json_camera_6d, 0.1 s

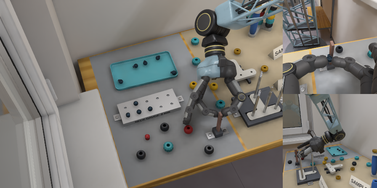R 226 63 1034, 4 98 -18, -100 5 6, 7, tips 0 -17 158, 30 95 176, 0 14 161, -30 94 177. Base. Camera 1715, -8 -62 -78
{"arm": {"position": [0.226, 0.063, 1.034], "rotation": [-0.071, -0.179, -0.981, -0.997, 0.047, 0.063], "gripper": 0.007, "thumb": [0.000, -0.017, 0.158], "index": [0.030, 0.095, 0.176], "middle": [0.000, 0.014, 0.161], "ring": [-0.030, 0.094, 0.177]}, "base": [0.000, 0.000, 0.000]}

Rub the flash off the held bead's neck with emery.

{"arm": {"position": [0.227, 0.061, 1.035], "rotation": [-0.071, -0.176, -0.982, -0.997, 0.046, 0.064], "gripper": 0.000, "thumb": [0.000, -0.007, 0.152], "index": [0.030, 0.095, 0.176], "middle": [0.000, -0.002, 0.152], "ring": [-0.030, 0.094, 0.177]}, "base": [0.000, 0.000, 0.000]}
